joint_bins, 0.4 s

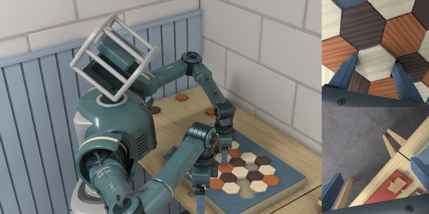R joints 117 66 -92 126 -67 102 -117, 331 -252 264, 0 0 -100, 0 100 0, 110. L joints 94 53 -107 118 85 -77 75, 394 209 66, 0 1 -100, -16 99 1, 57. Torso joints 421. Base. Camera 373 -1259 1153, -13 85 -51, 99 12 -4

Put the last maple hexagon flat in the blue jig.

128 128 128 128 128 128 128 255 128 128 128 128 128 128 128 167 128 128 128 128
